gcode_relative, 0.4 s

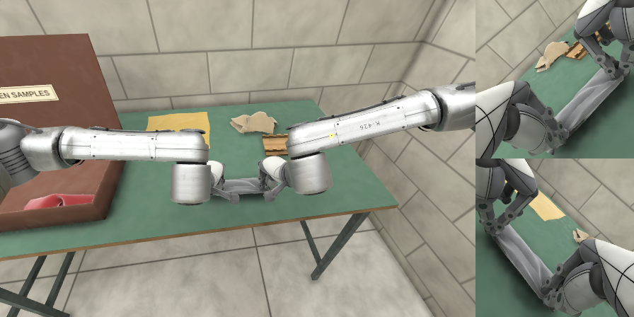R 530 -145 866, 13 0 -99, 95 27 13, 0, tips 17 43 135, 28 51 135, 7 52 136, -11 47 60. L 533 4 866, 14 0 -99, -95 27 -13, 0, tips 18 -45 135, 27 -49 134, 7 -53 135, -11 -47 60. Base. Camera 135 -10 1372, 72 -9 -69, -12 -99 0

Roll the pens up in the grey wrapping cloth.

T1 G91 G1 X-3.9 Y-0.3 Z-9.5
T2 G91 G1 X-4.5 Y0.3 Z-9.2
